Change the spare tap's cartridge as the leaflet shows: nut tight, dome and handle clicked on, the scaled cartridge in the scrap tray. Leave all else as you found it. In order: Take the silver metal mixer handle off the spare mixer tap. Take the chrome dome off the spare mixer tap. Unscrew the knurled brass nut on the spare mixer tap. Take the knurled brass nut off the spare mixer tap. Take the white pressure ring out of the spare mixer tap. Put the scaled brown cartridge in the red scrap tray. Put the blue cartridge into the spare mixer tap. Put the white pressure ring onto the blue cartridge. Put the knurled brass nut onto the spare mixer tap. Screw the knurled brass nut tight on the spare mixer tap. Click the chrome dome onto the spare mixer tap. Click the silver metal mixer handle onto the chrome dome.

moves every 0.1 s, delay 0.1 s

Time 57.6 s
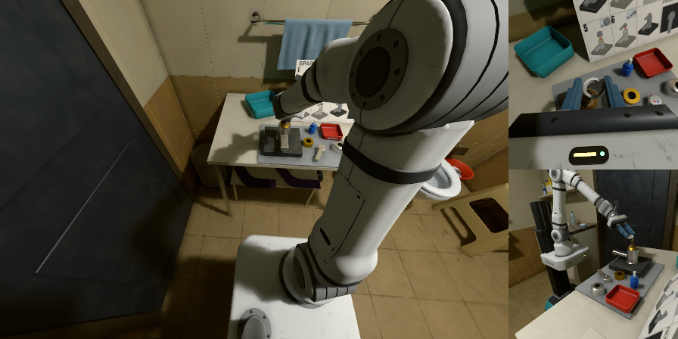C553 R544605404529558576593500464034e538514287

R545515479500514500500
R547519478500515500500
R547522478500515500500
R546524479499514500500
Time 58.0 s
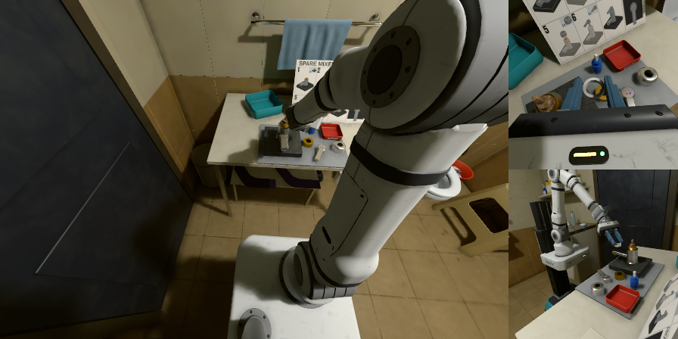C553 R563611395543558569585501447034e541514286

R545525478499514500500
R543527478500515499500
R542529479500515499500
R541532480500514500500
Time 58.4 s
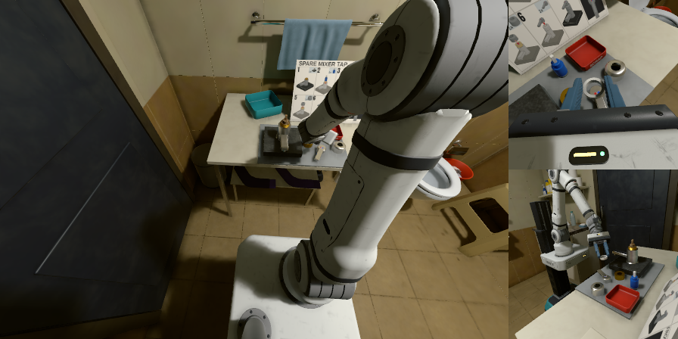C553 R582622386557558558571500430034e544515292

R539533481500514500500
R534535483500513500500
R528536485500511500500
R518533490500508500500
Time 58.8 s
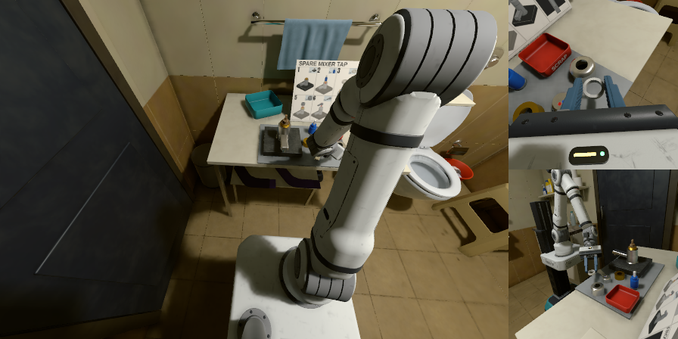C553 R598637378567558546557501418034e550520305

R510528494500505499500
R503520498
R501513499
R500506500
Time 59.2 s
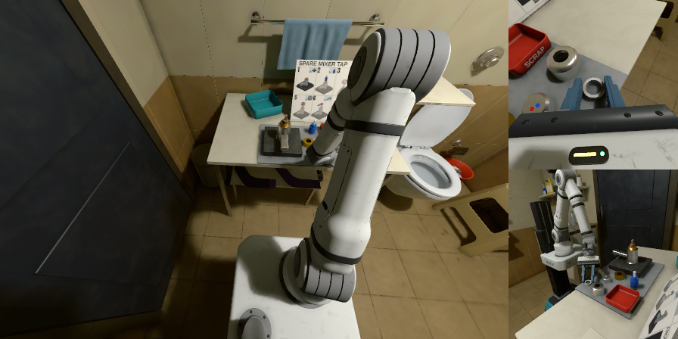C553 R601648376570558542551500414034e553527316

hold
R500501500499500501500
hold
hold
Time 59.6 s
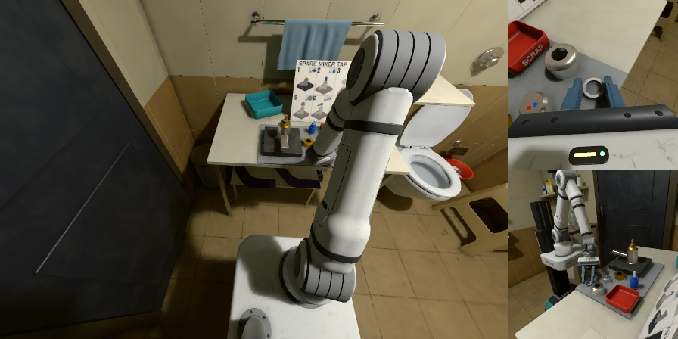C553 R602649376570558542551500414034e554528318

R500501500500500500511
hold
hold
hold
R499498500
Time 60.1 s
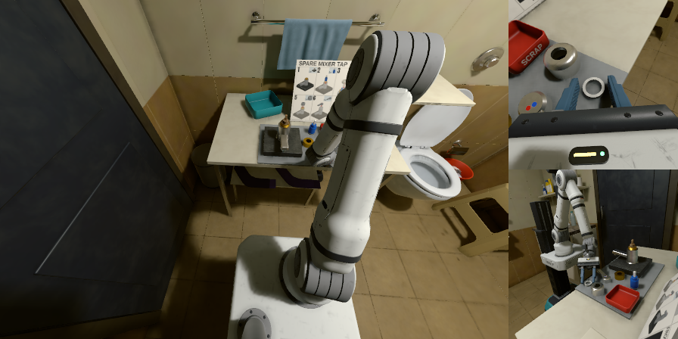C553 R602649376570558542551500414045e554528318

R494488499500499501500
R488476498500498500500
R479467499500495500500
R471465504500492500500
